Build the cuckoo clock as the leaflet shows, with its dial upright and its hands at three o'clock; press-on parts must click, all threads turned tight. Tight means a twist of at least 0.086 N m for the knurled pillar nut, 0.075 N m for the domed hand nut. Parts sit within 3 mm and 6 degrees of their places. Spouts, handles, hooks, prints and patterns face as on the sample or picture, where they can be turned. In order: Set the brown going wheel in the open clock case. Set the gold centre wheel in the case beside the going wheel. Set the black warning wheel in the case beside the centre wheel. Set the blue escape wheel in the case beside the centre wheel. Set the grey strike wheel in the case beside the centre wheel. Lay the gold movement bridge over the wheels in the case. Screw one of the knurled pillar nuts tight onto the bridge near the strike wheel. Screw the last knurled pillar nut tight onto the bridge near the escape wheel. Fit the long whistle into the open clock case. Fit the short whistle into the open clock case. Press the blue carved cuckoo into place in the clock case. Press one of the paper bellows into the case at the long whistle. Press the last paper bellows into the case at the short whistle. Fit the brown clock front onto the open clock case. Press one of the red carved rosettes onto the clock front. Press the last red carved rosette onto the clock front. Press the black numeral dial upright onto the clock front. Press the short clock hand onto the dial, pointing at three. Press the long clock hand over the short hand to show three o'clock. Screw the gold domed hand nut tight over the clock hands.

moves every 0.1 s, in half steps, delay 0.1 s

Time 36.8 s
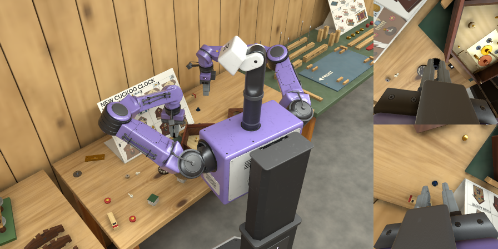C540 R513769625500600500479500402027e591701591 L478769549499600500598501479011e433688481

R446610534 L659492521e583462595
R457590527 L654498521e586470592
R468568519 L644506519e585480585
R480542511 L616520515
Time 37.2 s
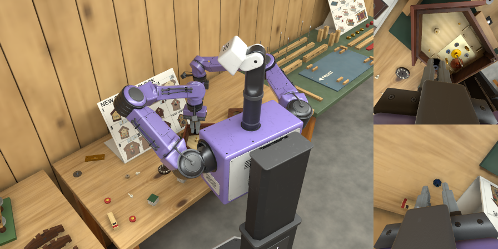C540 R506785630500600499479499402027e579712592 L502768552499600500598501479011e445682496

L583540510
L546566506
L521586502
L507588502e507536540
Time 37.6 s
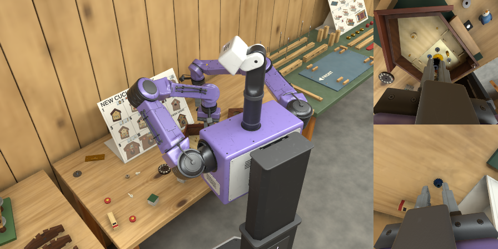C540 R504789631500600500479500402027e576716592 L515774554499600500598501479011e455682506

L503576500
L501550499
L500528500
hold
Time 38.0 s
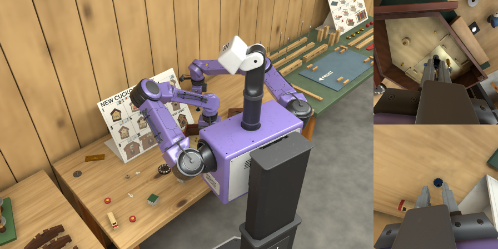C540 R504789631500600500479500402027e576716592 L515785554500600500598500479011e457687512

hold
L500500500
hold
R500502500
R497514497 L501506499
R493528493 L501512499
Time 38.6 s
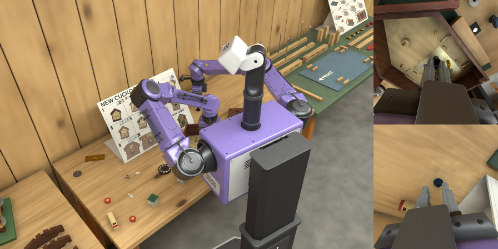C540 R504789631500600500479500402027e576716592 L515786554500600500598500479011e457687512

R493540493 L501518499500500497500
R495542494 L500520500
R499532499
R501520499 L500508500500500500500
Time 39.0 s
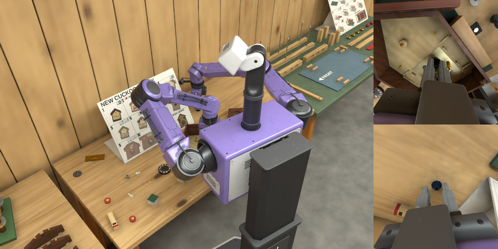C540 R503794630500600500479500402027e575718592 L515788554500600500598500479011e457688513

R501510499
hold
hold
R500500500500500500472
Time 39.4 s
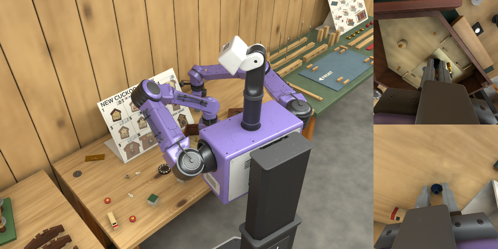C540 R503796630500600500479500402027e575719592 L515789554500600500598500479011e457689514

hold
hold
hold
hold
hold
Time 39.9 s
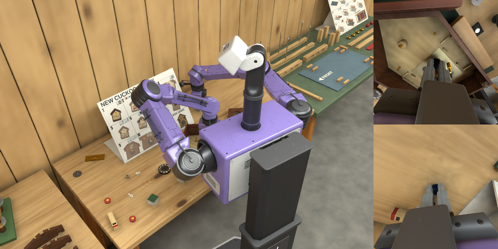C540 R503796630500600500479500402011e575719592 L515789554500600500598500479011e457689514

R500476500 L500512500
R500450500 L499522499500500500510
R500420500 L500524497500500500508
R500400500 L500512500
R502384496 L500482500
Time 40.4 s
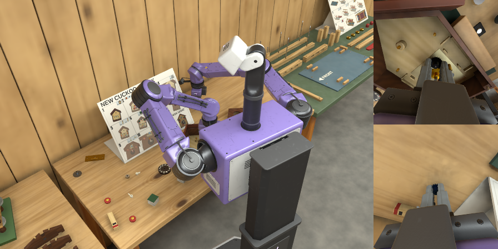C540 R503791630500600500479500402011e575717592 L515791554500600500598500479019e457690514

R505376490 L500452500e489482480
R511382479 L500420500e487470466
R518398464 L499402499e486464458
R530428442 L497398497e486462456
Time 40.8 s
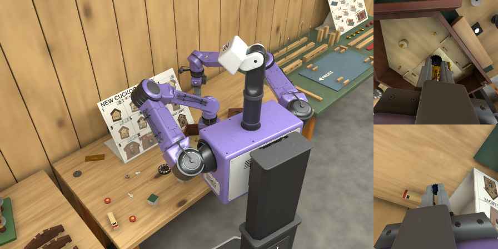C540 R503773629500600500479500402011e578707591 L515787554500600500598500479019e456688512

R541456418 L490406495500500500524
R550480393 L465426492
R555494372 L435448486
R552502356499500499500 L400470478e430502425
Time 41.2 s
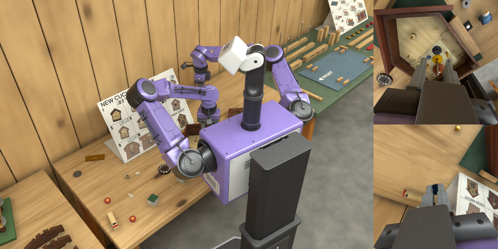C540 R508764619500600501479500402011e587700590 L514772554501600501598500479043e454682505

R545504349 L372484471e415516412
R532506344 L354496467e409530402
R521506344 L346502466e413536395
R506506342 L343506466e420542391
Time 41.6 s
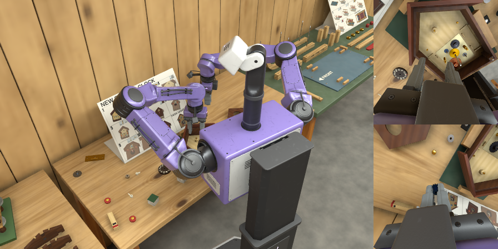C540 R516764597500600501479501402011e598697590 L497768550501600501598499479043e442683493

R494506341 L341506465e430548390
R481508342 L341506465e439552387
R471510343 L341508465e450556394
R464514353 L343508463e460558398
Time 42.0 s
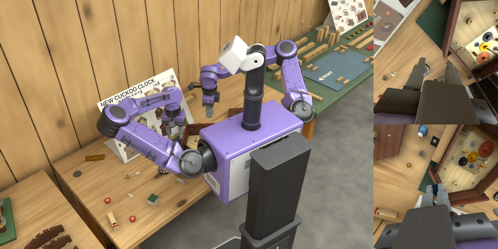C540 R516765574500600501479501402011e596695589 L474769545501600501598499479043e431690476

R462520368 L341508465e468558407
R470534397 L341506465e475558414
R477550428 L341506465e481556424
R487574460 L341506465e487554433
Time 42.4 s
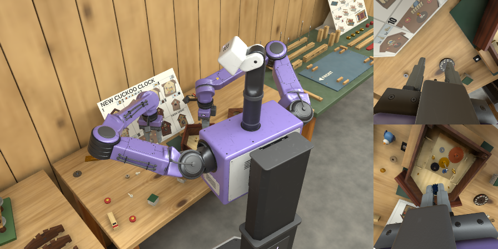C540 R510768553500600501479501402011e584694587 L450770540501600501598499479043e425699461

R494590481 L341506465e491550443
R499588493 L340510466e493544454
R500576497 L341514465e496536466
R501550499 L343524466e495532480
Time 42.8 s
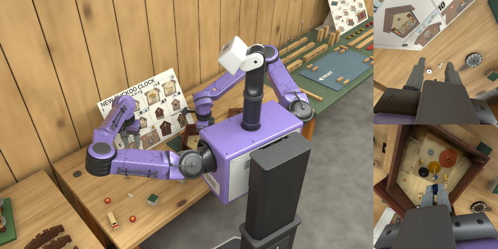C540 R508780548501600500479500402011e578700588 L427770535501600501598499479043e423707451

L344534465
L346544466
L348550466
L348554466
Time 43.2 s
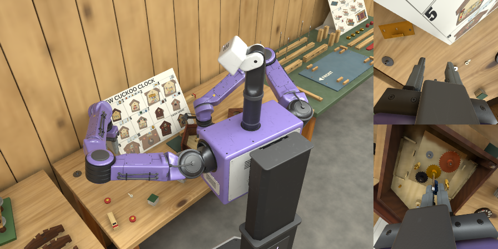C540 R509786548500600500479500402011e576703589 L403775530501600501598499479043e422711449

L350554468
L355554468
L364550471
L386542475e491520555
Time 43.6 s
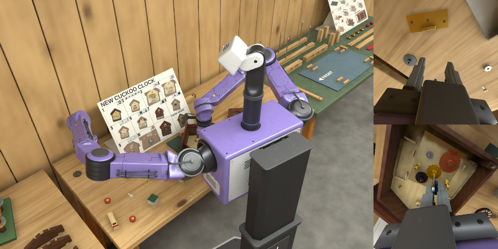C540 R509786548500600500479500402011e576703589 L381783526502600500598498479043e421713454

L413530483
L445518491
hold
L487504498
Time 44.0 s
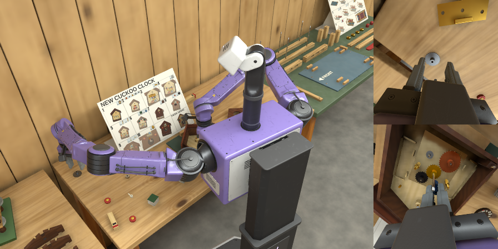C540 R508786548500600500479500402011e576703589 L366788522501600500598499479043e420715461

hold
hold
hold
R500506503 L502514496499500501484
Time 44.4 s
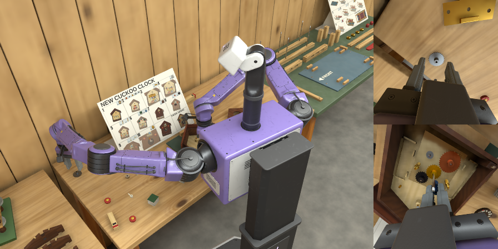C540 R509786548500600500479500402011e576703589 L365789522501600500598499479043e420716462

R500512503 L503528492
R500518503 L503540492
R501520501 L503542494
L502534496
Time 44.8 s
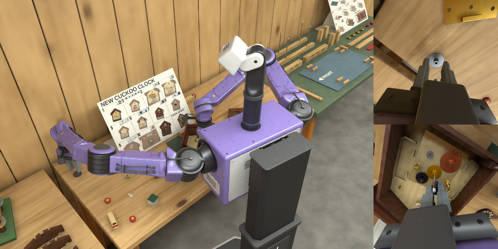C540 R508787548500600500479500402011e576703589 L365792521500600500598500479027e420716461

L501520499
hold
hold
hold
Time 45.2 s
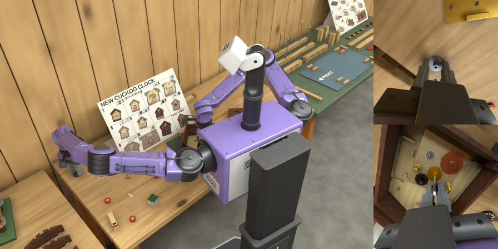C540 R509789549500600500479500402011e576704589 L365796521500600500598500479027e420718462

R500500500 L500500500500500500473
hold
hold
hold
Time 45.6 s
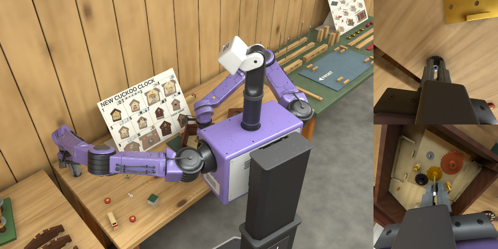C540 R509789549500600500479500402011e576704589 L365796521500600500598500479011e420718462

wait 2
R500512500 L503480500
R500522500500500500510 L508460500
R501524499500500500508 L530446505
R501512499 L558442509
R501484499 L593446515
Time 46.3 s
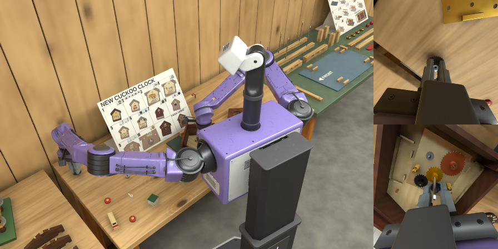C540 R508791549500600500479500402021e575705589 L366792521500600500598500479011e420716460

R500458500 L621450518e508496435
R500428500 L639456520
R500410500 L649460522
R501402501 L652462522
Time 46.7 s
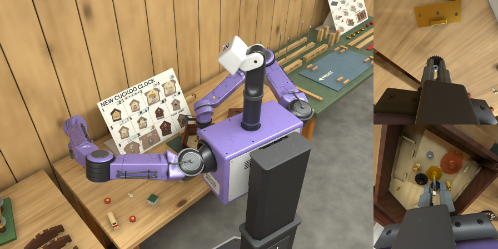C540 R508787548500600500479500402019e576703589 L381784524499600500598500479011e421714451

R503406506500496500515 L653464524
R509422522500484500500 L655468522
R517442542500468500500 L655472522
R529464572500444500500 L656478524
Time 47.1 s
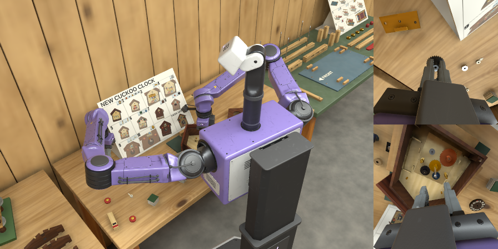C540 R509773549500600500481500402034e581697587 L404779527499600500598501479011e422714446

R539482600500424500500 L656482524e499480517
R547494623500408500500 L659484524e500470530
R551502633500398500500 L659486524
R553506636500394500500 L658486522
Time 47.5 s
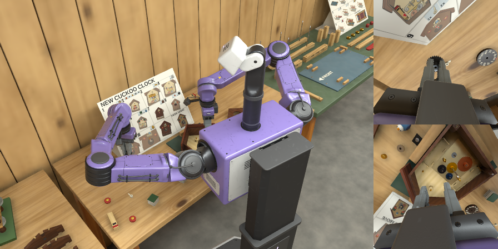C540 R514769562500600500514500401034e591695589 L427776530499600500598501479011e423711447

R555508638501392499500 L658488522
R555508638501392499500 L658488522501500499500
R553508636501392499500 L658488522e518436584
R552508632500398500500 L658488522e526436596
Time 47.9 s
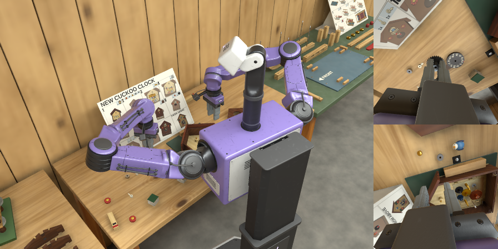C540 R521770582500600500564500423034e603697590 L450774534499600500598501479011e424702456

R547508623500408500500 L658488522e535436605
R539506600501434501500 L661488523e547436612
R530504576 L659488524e558438615
R520502547 L661488523e570442616
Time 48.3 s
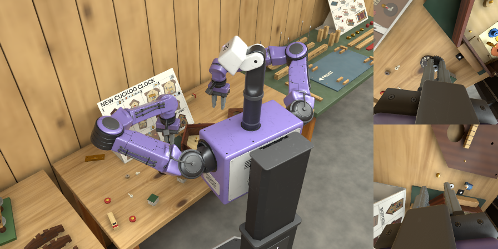C540 R529771601500600499593500462034e610698590 L473771538498600500598502479011e429692471

L661488523e580446615
L661488523e588452612
L658490522e597460607
L652494522e598470600
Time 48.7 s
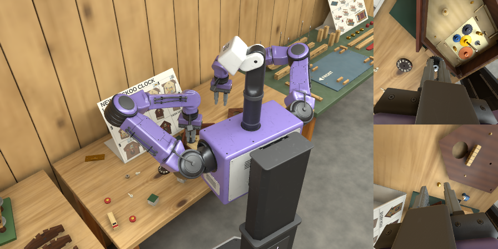C540 R531771607499600500595501469034e612699590 L497770541498600500598502479011e440683488

L642500521
L617516517
L586536510
L552564506
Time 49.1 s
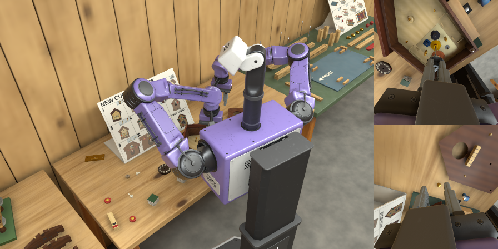C540 R531771607499600500595501469034e612699590 L518769544498600500598502479011e455679502

L527584502e526532552
L511586500
L503576500
L503550500
